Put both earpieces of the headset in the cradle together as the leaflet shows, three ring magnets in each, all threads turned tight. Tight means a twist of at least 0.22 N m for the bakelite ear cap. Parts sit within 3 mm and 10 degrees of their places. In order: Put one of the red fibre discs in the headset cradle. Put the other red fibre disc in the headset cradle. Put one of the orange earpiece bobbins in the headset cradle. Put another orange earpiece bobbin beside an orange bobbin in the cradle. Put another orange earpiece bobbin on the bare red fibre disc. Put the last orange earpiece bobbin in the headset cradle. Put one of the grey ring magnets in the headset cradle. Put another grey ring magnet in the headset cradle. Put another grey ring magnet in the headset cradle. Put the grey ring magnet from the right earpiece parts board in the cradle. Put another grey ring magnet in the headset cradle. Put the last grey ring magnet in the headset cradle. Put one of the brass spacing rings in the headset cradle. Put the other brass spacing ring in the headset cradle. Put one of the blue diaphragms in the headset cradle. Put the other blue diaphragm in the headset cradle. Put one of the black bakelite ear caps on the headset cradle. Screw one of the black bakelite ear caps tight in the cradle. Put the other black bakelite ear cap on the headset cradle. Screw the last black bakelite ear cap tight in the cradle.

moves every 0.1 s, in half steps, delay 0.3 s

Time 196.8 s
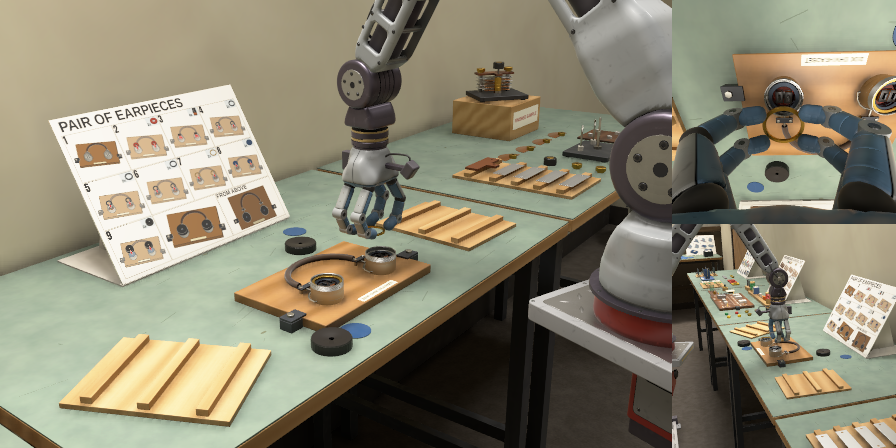C520 R512606543500600500437500422032t518475630i518523630m482523631r482476631e551468503

R504520498
R500510500
hold
R500502500
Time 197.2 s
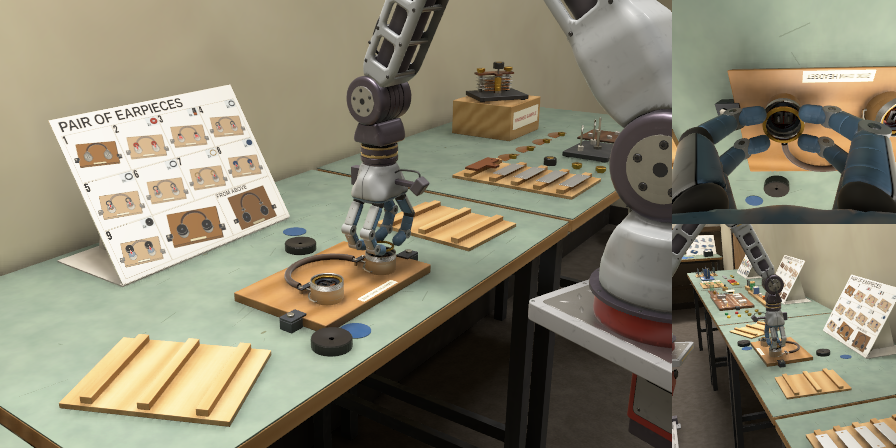C520 R515613540500600500437500422032t518475630i518523630m482523631r482476631e550470505

Rt500501500r500503499
Ri500499500m500499500r500501500
Rt500499500i500501500m500501500r500499500
hold
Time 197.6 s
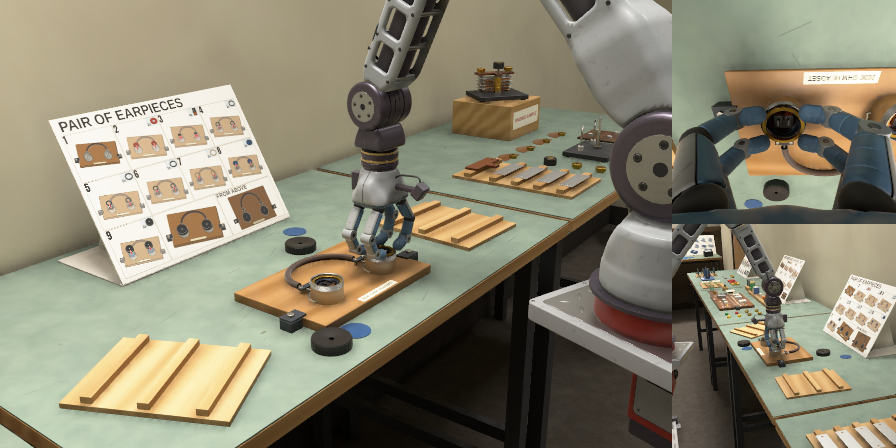C520 R515614540500600500437500422032t518475630i518523630m482523631r482476631e549470506

Rt500498500i500502500m500502500r500498500
Rt500498500i500502500m500502500
Rt500497500i500503500m500504500r500496500
Rt500498500i500503500
Rt500499500m500504500
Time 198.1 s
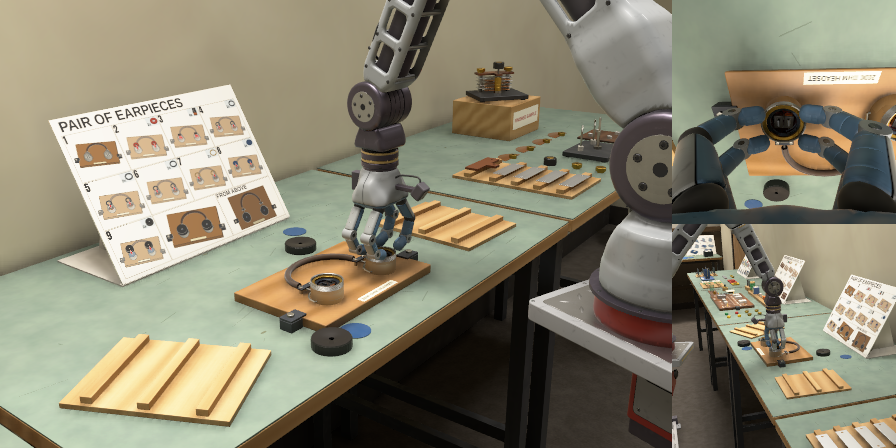C520 R515614540500600500437500422034t518474630i518524630m482523630r482475631e549470506

Rm500502500
Ri500501500
Rt500501500r500501500
hold
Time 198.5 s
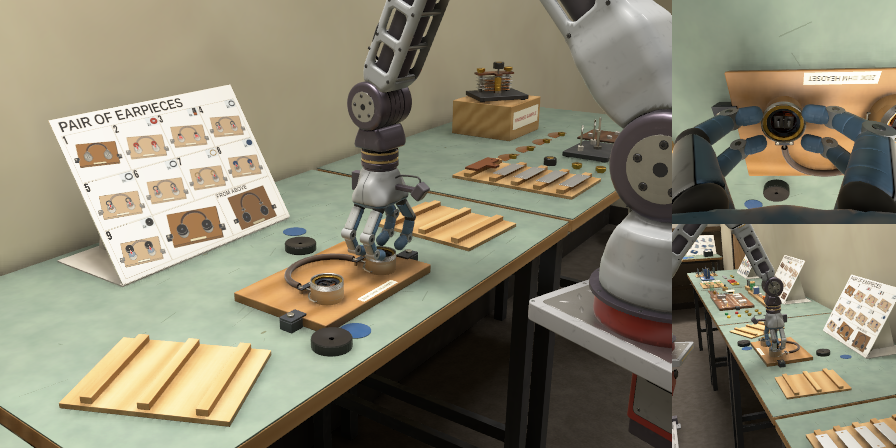C520 R515614540500600500437500422039t518472630i518526630m482527630r482472631e549470506

hold
R498492502t500499500i500502500m500501500r500499500
R495484507
R483476526
R467470550
R450478576
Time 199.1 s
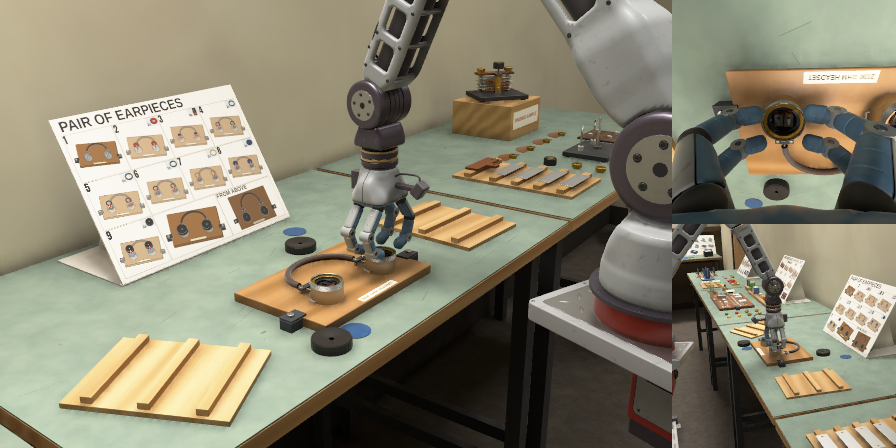C520 R514612541500600500437500422041t518472630i518528630m482528630r482472631e550469505

R438492593
R431506604
R431512606
R431520604
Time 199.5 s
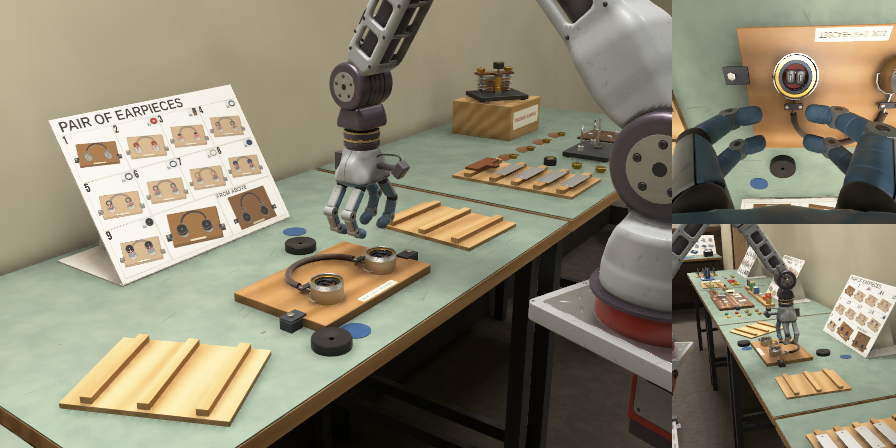C520 R506608553500600500437500422042t518471630i518529630m482528630r482472631e549472508

R431524602
R432530598
R438534593
R448534580
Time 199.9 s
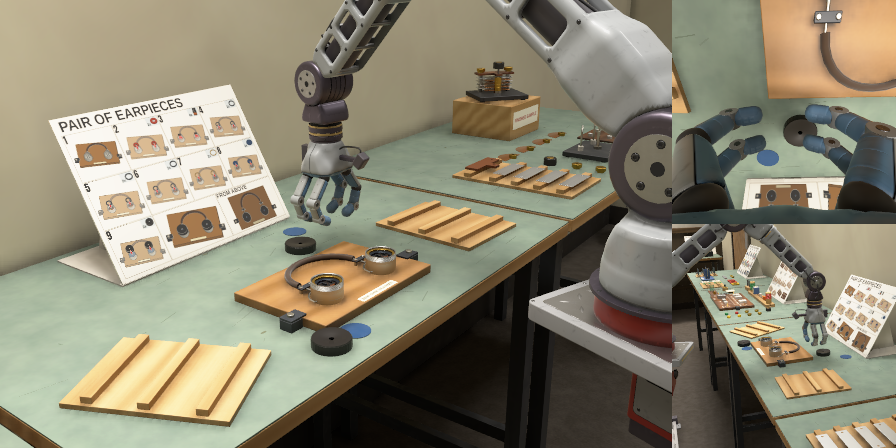C520 R489611579501600500437500422042t518471630i518529630m482528630r482472631e539491523

R461532563
R472528541
R482524524
R493512511
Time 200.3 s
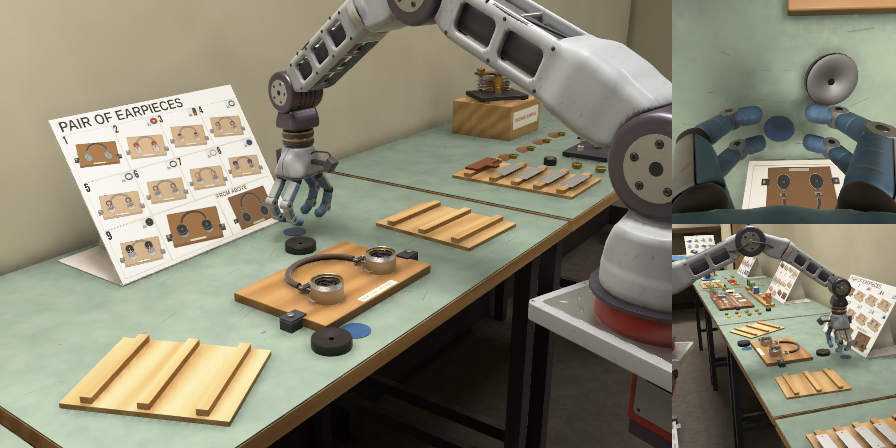C520 R479618595501600500437500422042t518471630i518529630m482528630r482472631e533508531

R498506502
hold
hold
hold
